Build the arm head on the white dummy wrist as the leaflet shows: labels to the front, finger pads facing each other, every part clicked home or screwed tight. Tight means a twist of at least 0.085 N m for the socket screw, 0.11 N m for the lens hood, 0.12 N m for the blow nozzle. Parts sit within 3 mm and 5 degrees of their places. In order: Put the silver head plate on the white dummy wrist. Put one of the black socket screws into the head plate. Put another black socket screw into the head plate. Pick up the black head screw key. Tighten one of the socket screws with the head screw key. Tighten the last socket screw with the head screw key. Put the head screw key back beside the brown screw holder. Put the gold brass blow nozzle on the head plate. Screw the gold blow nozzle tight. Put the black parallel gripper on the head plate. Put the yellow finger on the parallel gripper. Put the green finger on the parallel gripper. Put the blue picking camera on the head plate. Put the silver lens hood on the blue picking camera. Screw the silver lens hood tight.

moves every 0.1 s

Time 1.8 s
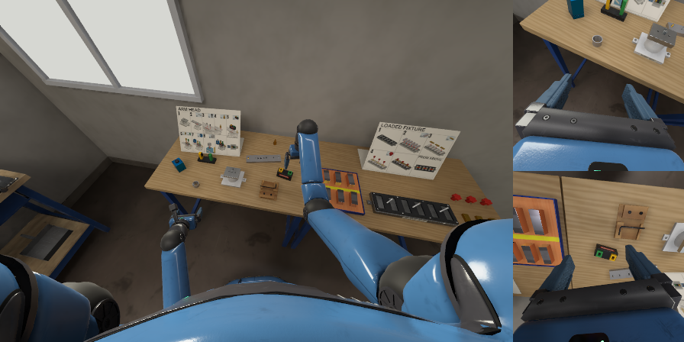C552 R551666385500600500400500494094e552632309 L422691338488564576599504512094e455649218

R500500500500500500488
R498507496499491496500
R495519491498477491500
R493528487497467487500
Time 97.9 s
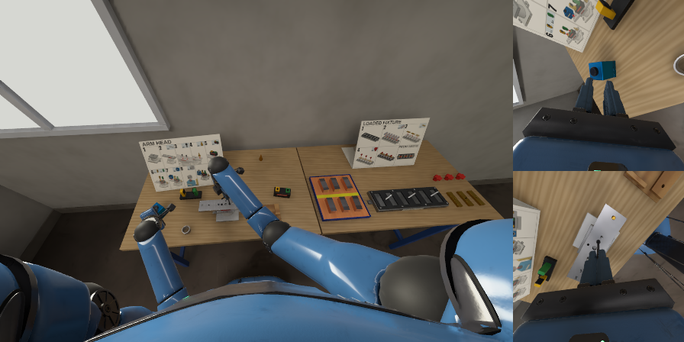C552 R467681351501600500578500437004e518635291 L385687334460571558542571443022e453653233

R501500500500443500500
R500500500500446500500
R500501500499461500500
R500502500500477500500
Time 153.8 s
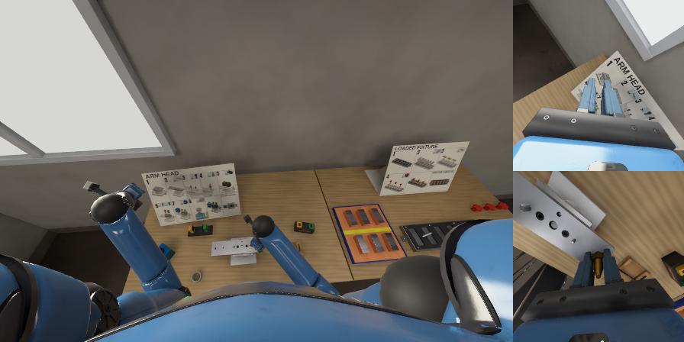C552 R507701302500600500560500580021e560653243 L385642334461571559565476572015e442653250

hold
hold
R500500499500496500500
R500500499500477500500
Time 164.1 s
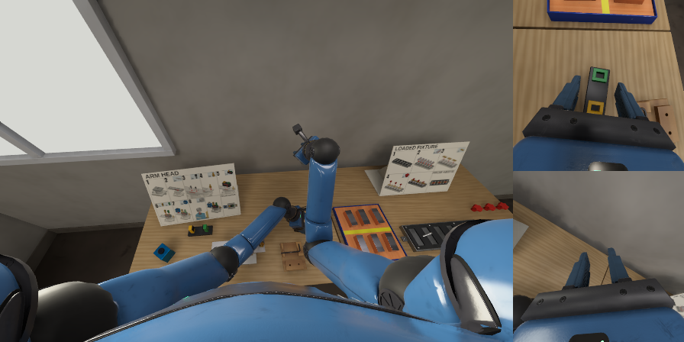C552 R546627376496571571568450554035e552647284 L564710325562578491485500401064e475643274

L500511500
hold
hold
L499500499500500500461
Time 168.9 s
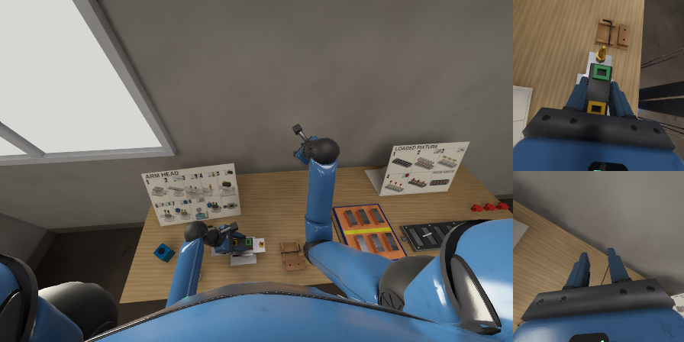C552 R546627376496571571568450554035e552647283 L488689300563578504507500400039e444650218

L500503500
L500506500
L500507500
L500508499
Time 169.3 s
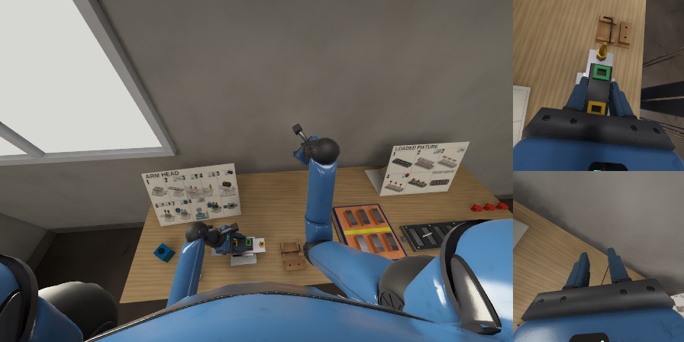C552 R546627376496571571568450554035e552647283 L488692300563578504507500400039e444650218

hold
hold
hold
hold
L500507500
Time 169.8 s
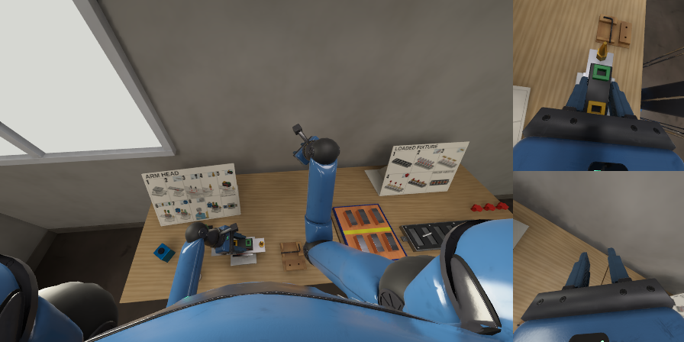C552 R546627376496571571568450554035e552647284 L488692300563578504507500400039e444650218

L501511500
L500514499
L501517499
L500517499
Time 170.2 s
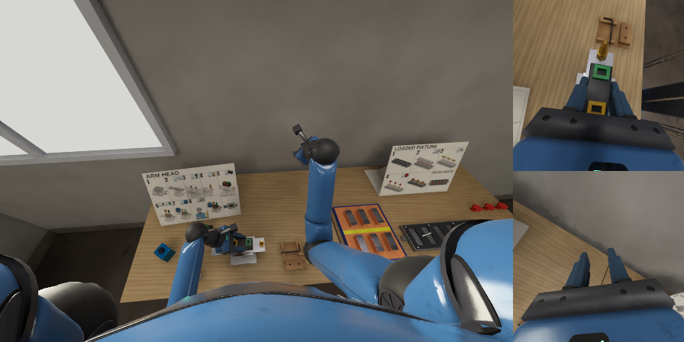C552 R546627377496570571568450554035e552647284 L488693301564576504507500400039e444650220

L501515499
L501509499
L501503499
L501502499
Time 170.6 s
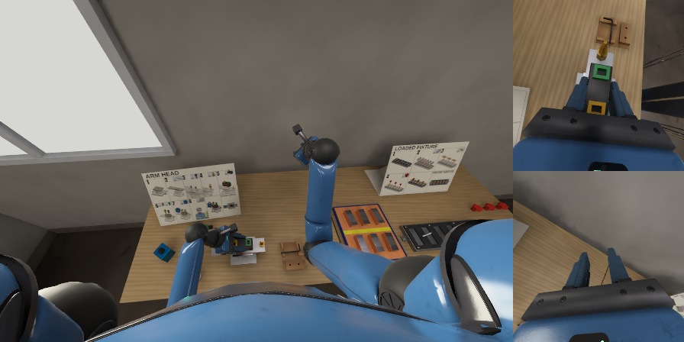C552 R546627376496571571568450554035e552647284 L488693300564577504507500400039e444650218

hold
hold
hold
L501499500
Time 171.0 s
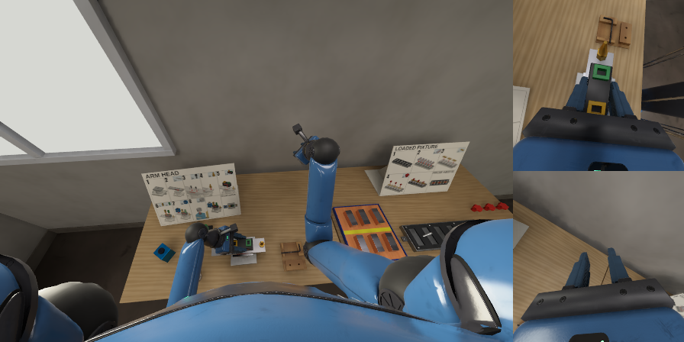C552 R546627377496571571568450554035e552647284 L488693300564577504507500400039e444650218

L501497500
hold
L501497499500500501500
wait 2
L501498500500500501514
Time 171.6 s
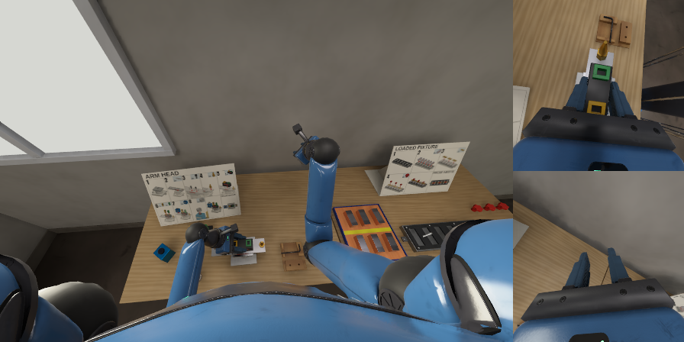C552 R546627376496571571568450554035e552647283 L488693300563577504507500400039e444650217

hold
hold
hold
hold
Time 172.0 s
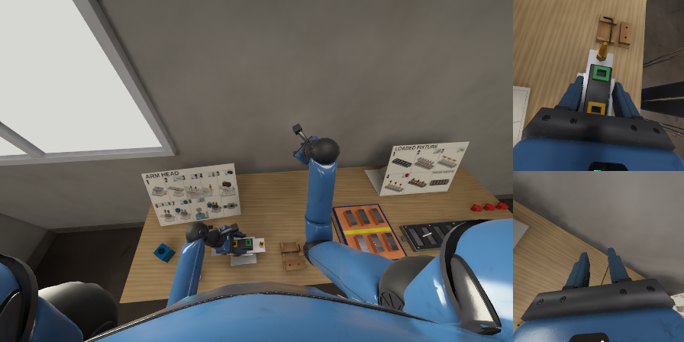C552 R546627376496571571568450554035e552647284 L488692300563578504507500400053e444650218

hold
L499496499
L499489499
L500482500
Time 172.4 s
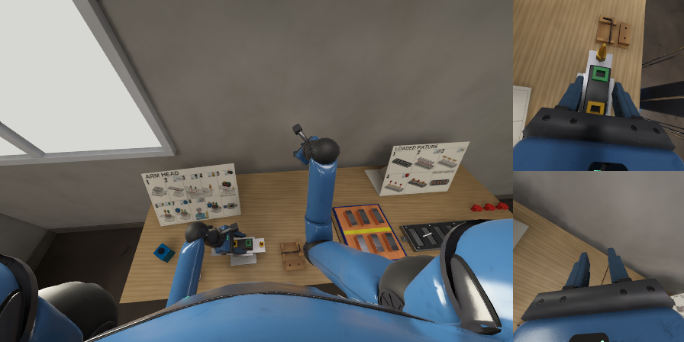C552 R546627376496571571568450554035e552647283 L488690300563578504507500400053e444650218

L501478500
L501478500
L500478500
L500480500500500500488
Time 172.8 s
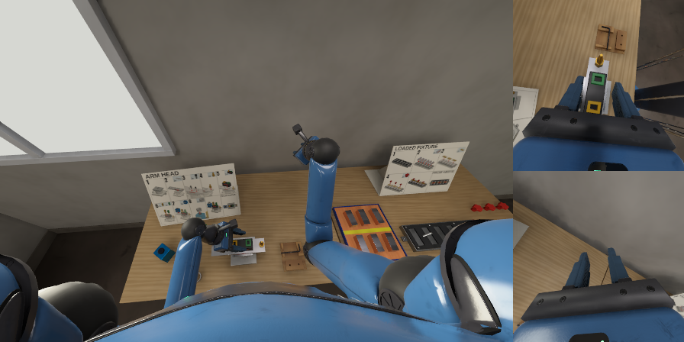C552 R546627376496571571568450554035e552647284 L488680300563578504507500400053e444650219

L500484500
L500490500
hold
L500499500
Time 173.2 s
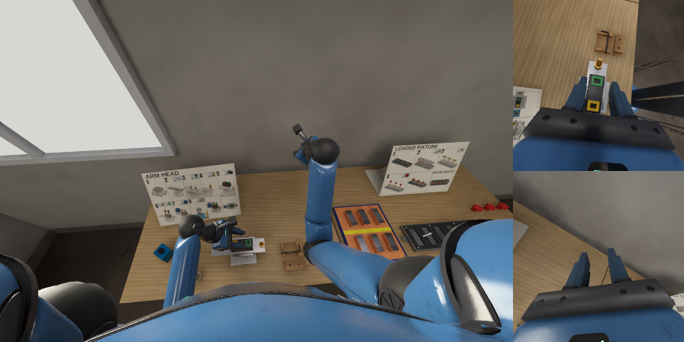C552 R546627376496571571568450554035e552647284 L488676300563578504507500400041e444651221

hold
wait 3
B498501500
B491503500
B482507500
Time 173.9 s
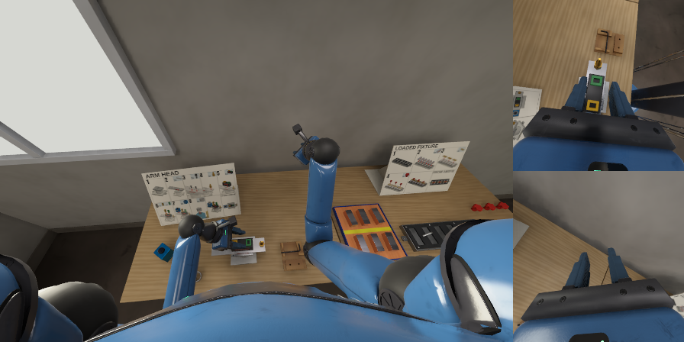C552 R546628376496571570568450554035e551647282 L488676299563578504507500400041e444650219

B473511500
B465514500
B457516500
B451519500
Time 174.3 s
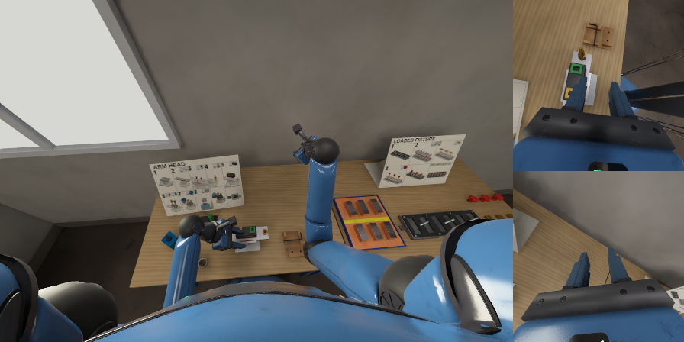C552 R546627376496571571568450554035e552647283 L488676300563578504507500400041e444651220

B447521500
B444522500
B442522500
B443522500
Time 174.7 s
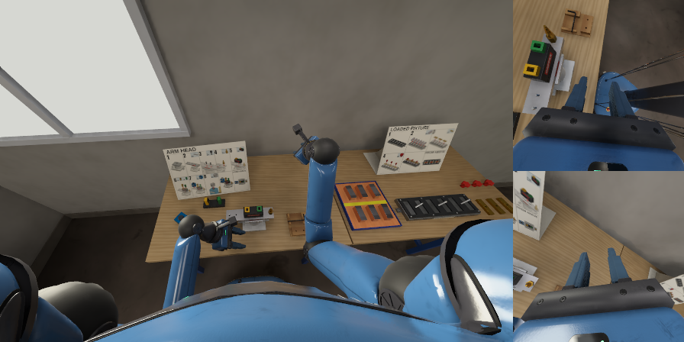C552 R546627376496571571568450554035e552647283 L488676300563578504507500400041e444651220

B444522500
B446521500
B451519500
B458516500
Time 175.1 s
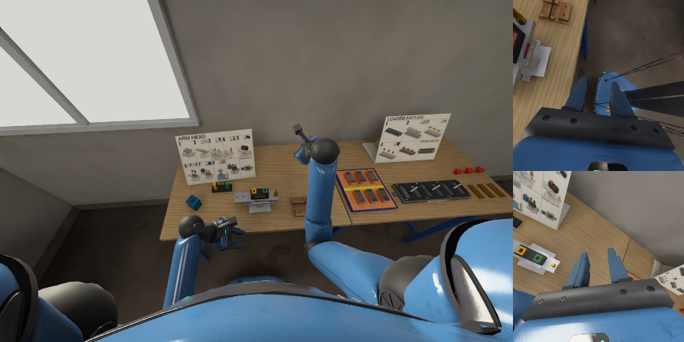C552 R546627377496570571568450554035e552647285 L488676300563578505507500400041e444651222

B465514500
B472511500
B481507500
B491503500
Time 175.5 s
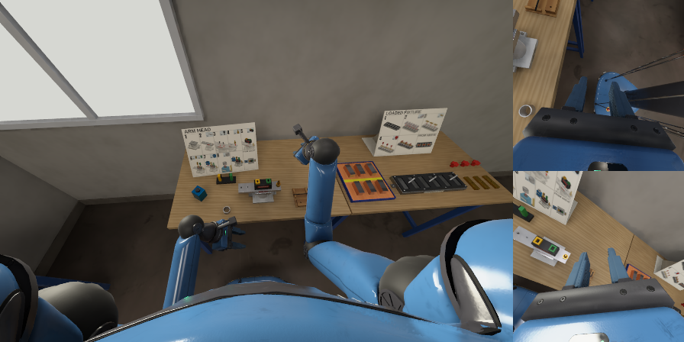C552 R546627377496570571568450554035e552647284 L488676300563578505507500400041e444651221

hold
hold
hold
hold
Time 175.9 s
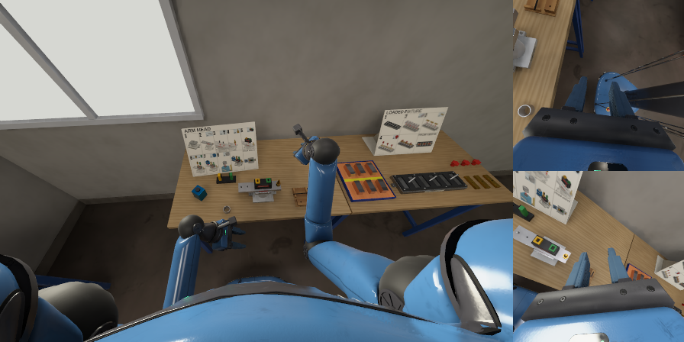C552 R546627376496571571568450554035e551647283 L488676300563578504507500400041e444651220

hold
L498499500503502501500
L493500515516514504500
L488501532529527508500
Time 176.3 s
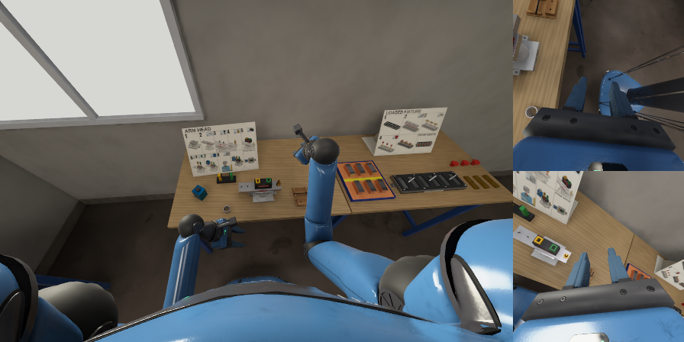C552 R546627377496570571568450554035e552647284 L487676303561579507498511401041e444651223

L486501540535534512500
L485501542536536514500
L484500541535537516500
L483500539534537518500
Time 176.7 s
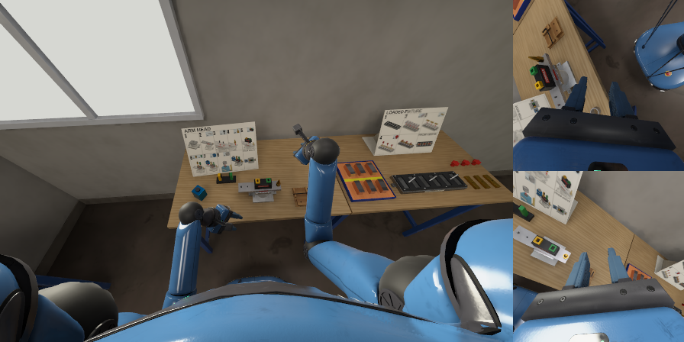C552 R546627376496571571568450554035e552647283 L480676320552583520444551434041e445653233

L484500538532538520500
L484500538531539521500
L484500539530539523500
L484500540528539525500
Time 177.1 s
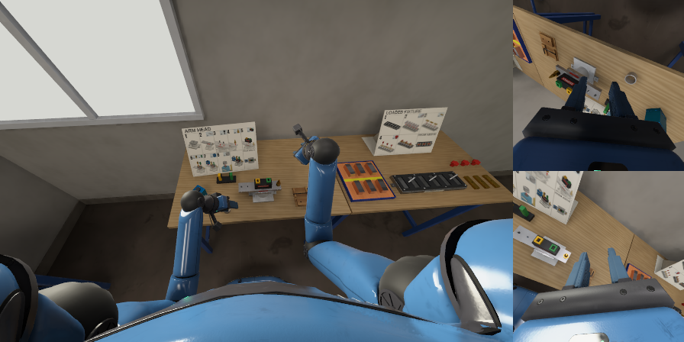C552 R546627377496571571568450554035e552647284 L473676338541585533410543503041e446653244

L484500539526539527500
L484499538525539528500
L484499537523539529500
L484499537521539531500
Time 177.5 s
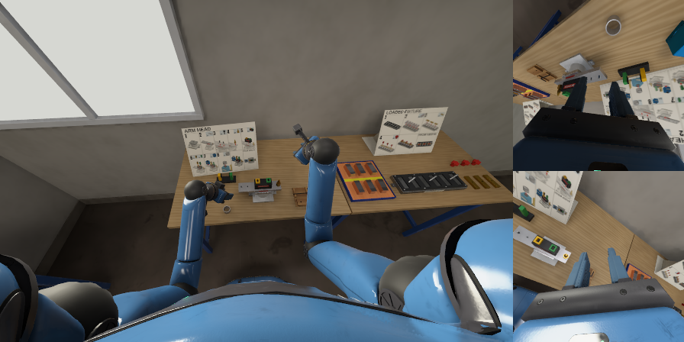C552 R546627376496571571568450554035e552647283 L466676355529585544423493563041e446653253

L485499537519539532500
L485499538518539533500
L484499538516539535500
L484499537515539536500
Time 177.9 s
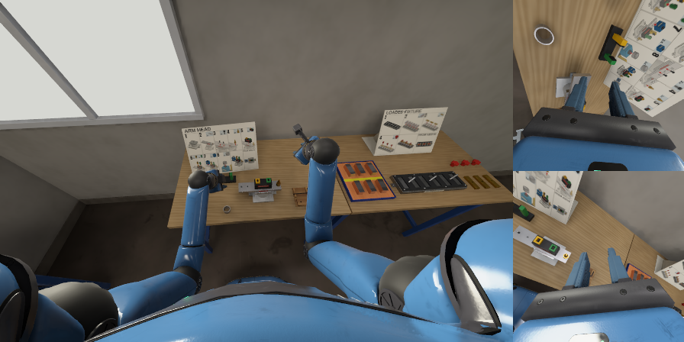C552 R546627376496571571568450554035e552647283 L459676372516583554485448584041e447651264

L485499536513539537500
L485499536511538538500
L485499536510537539500
L485499535509536539500
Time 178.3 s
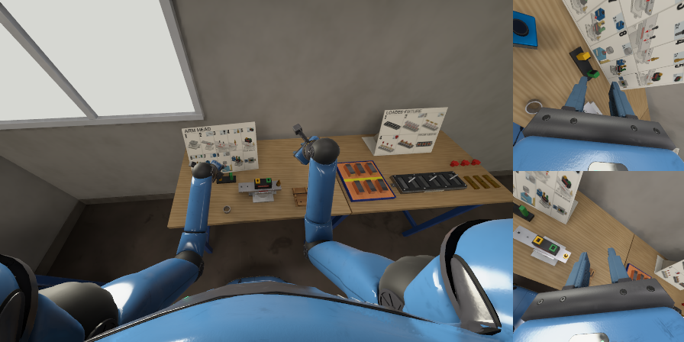C552 R546627376496571571568450554035e552647283 L453676388504578562561449560041e447648274

L486502532507536540500
L487507529505534540500
L490517524503526531500
L493527519502516520500
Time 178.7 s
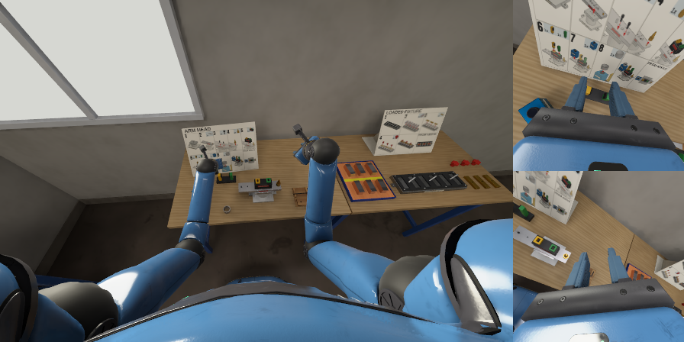C552 R546627376496571571568450554035e552647283 L447679401494572569598492517041e448645281

L495539511501507510500
L498545503501502503500
L500539499
L500527498
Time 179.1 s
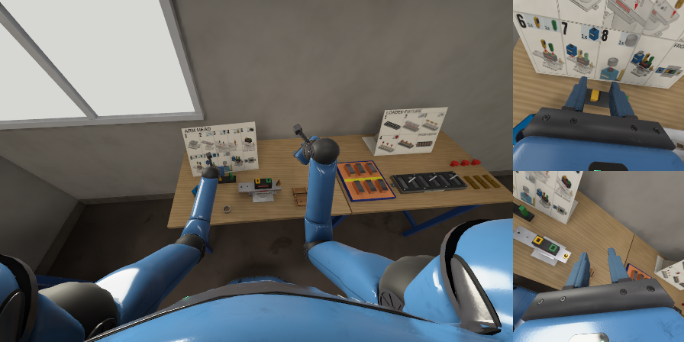C552 R546627376496571571568450554035e552647283 L446697404492571570599501510041e448644284

L500515499
L500508499
hold
L500501499
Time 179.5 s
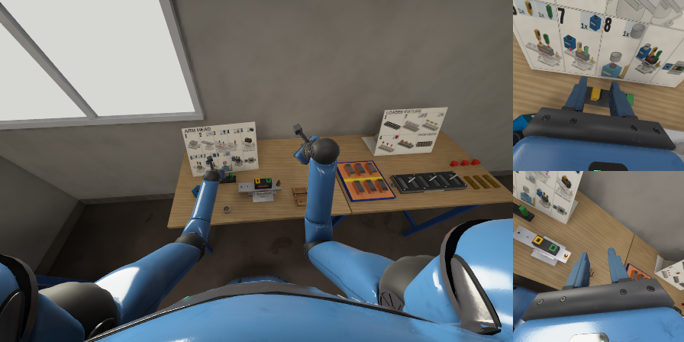C552 R546627376496571571568450554035e552647283 L446701404492571570599500511041e448643285

hold
hold
L501509500500502500500
L501517500500503500500
L501518500
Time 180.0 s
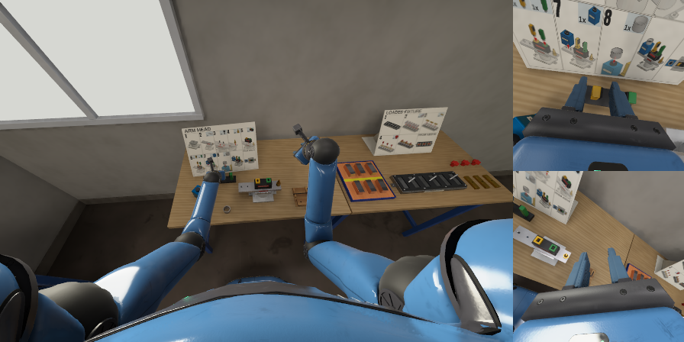C552 R546627376496571571568450554035e552647284 L446704404493571570600500509041e447643286

L501516500
L501510500
hold
hold
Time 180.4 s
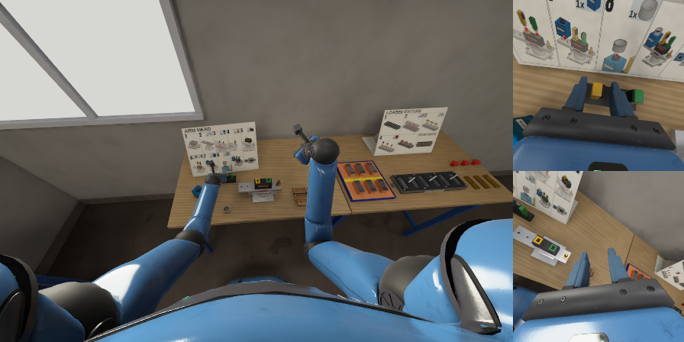C552 R546627376496571571568450554035e552647283 L447709404494571571600500508041e448642287

L500499499500500500466
hold
hold
hold
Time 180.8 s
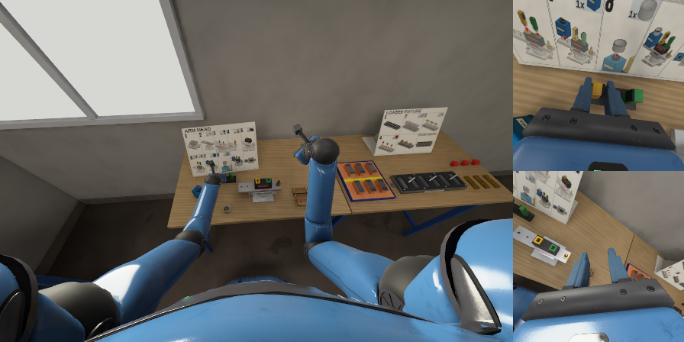C552 R546627376496571571568450554035e552647284 L447709404494571571600500508019e448642287

hold
hold
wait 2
L500492500
L500483499
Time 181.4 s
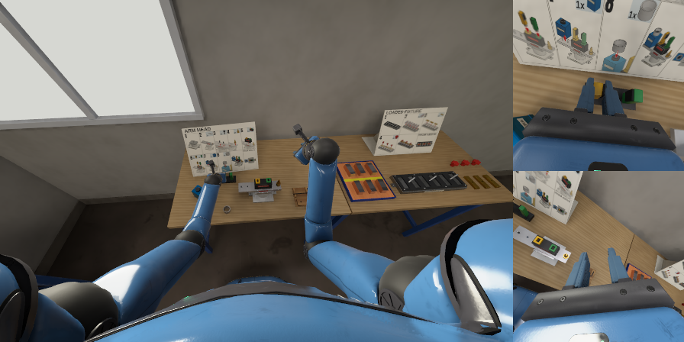C552 R546627376496571571568450554035e552647283 L447708404494571570600500508019e448642286

L504474494
L509468487
L516464479
L521463472
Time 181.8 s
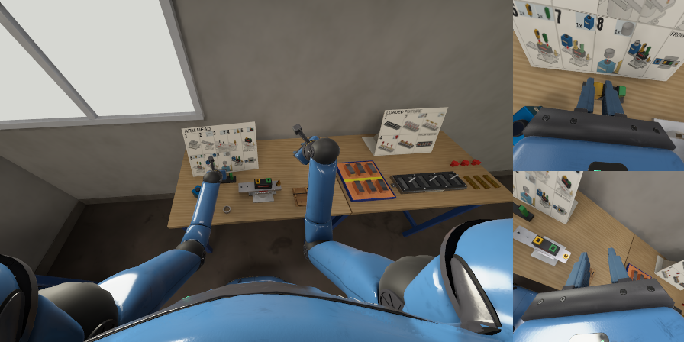C552 R546627376496571571568450554035e552647283 L450695398494571570600500508019e449646278

L524464469
L524464469
L523464470
L524464470
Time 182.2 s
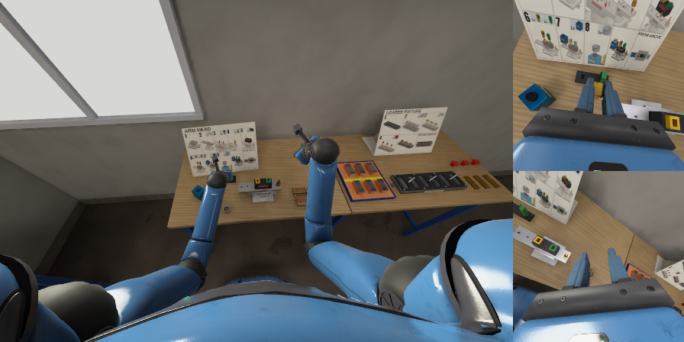C552 R546627376496571571568450554035e552647284 L460679385494571571600500508019e450650266

L529466472
L535470477
L542479486
L549488497
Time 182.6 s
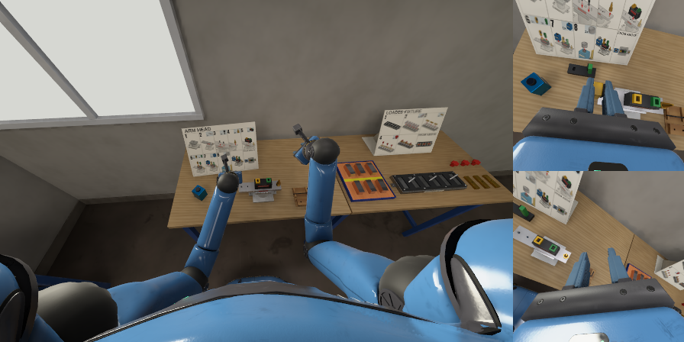C552 R546627377496571571568450554035e552647284 L475667375494571571600501508019e453651263

L552498507
L551505513
L548509515
L542511513
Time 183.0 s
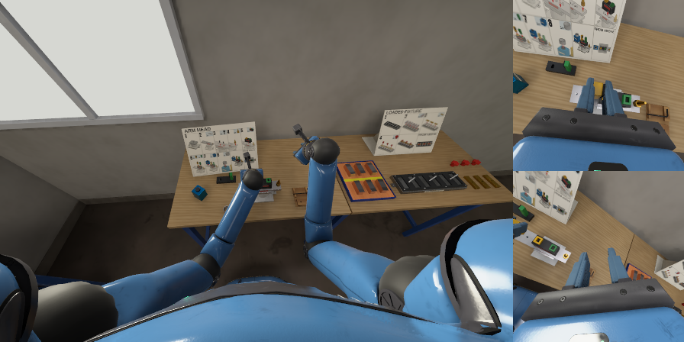C552 R546627376496571571568450554035e552647283 L497668379493571570600501508019e462647271

L526513508
L510514502
L502511499
L499506499
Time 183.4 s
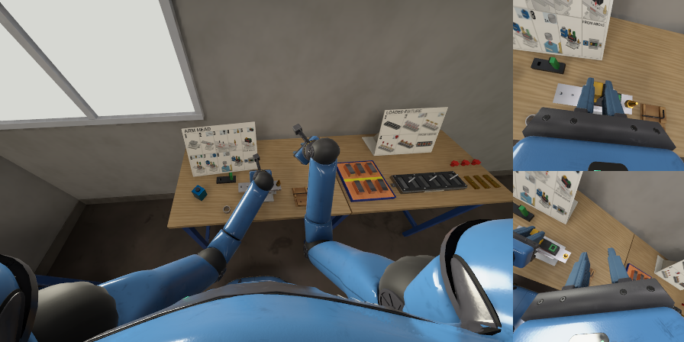C552 R546627376496571571568450554035e551647283 L504674381494571570600501508019e465646274

L499502500
L500501500
hold
hold
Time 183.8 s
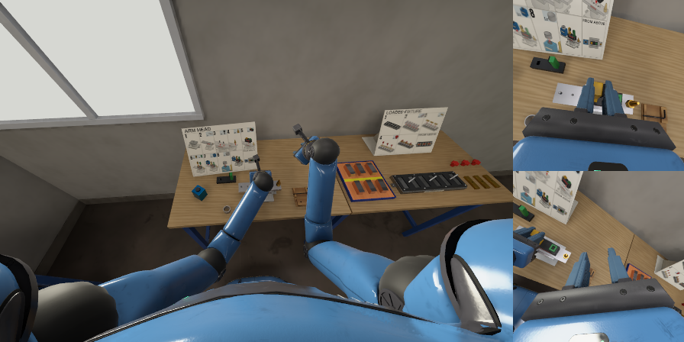C552 R546627376496571571568450554035e552647283 L504675381494571570600500508019e465646273

hold
hold
hold
L498500500500501499500
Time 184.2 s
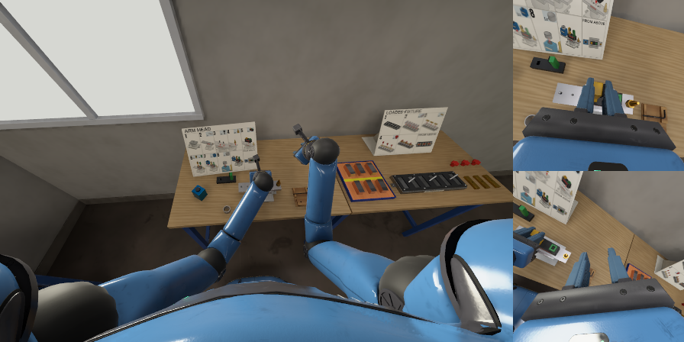C552 R546627376496571571568450554035e552647283 L504674381494571570600500508019e465646273

L498500499
L498501499
L499502499
L500505499
